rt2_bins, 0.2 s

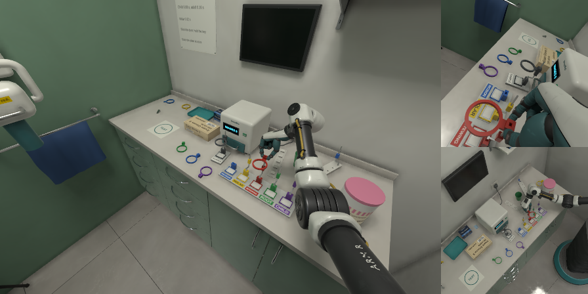R 623 -210 165, -18 17 -97, 68 73 1, 5, tips 15 32 124, 16 58 126, 7 45 63, -11 43 56, -22 42 51. Base. Camera 78 -6 669, 77 -2 -64, -3 -100 0

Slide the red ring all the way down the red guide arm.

0 128 128 124 128 128 128 255 129 128 128 128 128 128 128 128 128 128 128 128 128 128 128 128 128 128
